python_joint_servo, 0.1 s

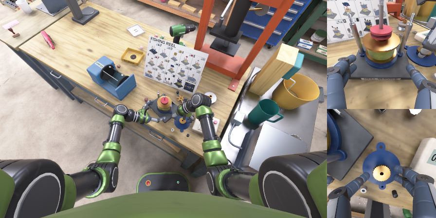R joints -5 0 93 37 -87 99, 468 -126 937, -1 -4 -100, -8 -100 4, 52, tips 0 -35 145, 12 34 146, -12 34 146. L joints 0 3 72 65 -88 -1, 531 25 949, 56 -68 -47, -80 -60 -8, 112, tips 0 65 145, 12 -64 147, -12 -64 146. Torso joints 816. Base. Camera 97 -1 1802, 46 -1 -89, -2 -100 0
right.servo_j([-0.085, 0.004, 1.621, 0.652, -1.513, 1.734])
right.gripper.move(0.052)
right.move_thumb(0.000, -0.035, 0.145)
right.move_index(0.012, 0.034, 0.146)
right.move_middle(-0.012, 0.034, 0.146)
left.servo_j([-0.001, 0.058, 1.248, 1.142, -1.541, -0.009])
left.gripper.move(0.112)
left.move_thumb(0.000, 0.065, 0.145)
left.move_index(0.012, -0.064, 0.147)
left.move_middle(-0.012, -0.064, 0.146)
torso.move(0.816)
base.move(0.000, 0.000, 0.000)

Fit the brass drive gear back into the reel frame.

right.servo_j([-0.085, 0.004, 1.599, 0.653, -1.494, 1.720])
right.gripper.move(0.053)
right.move_index(0.012, 0.035, 0.146)
left.gripper.move(0.111)
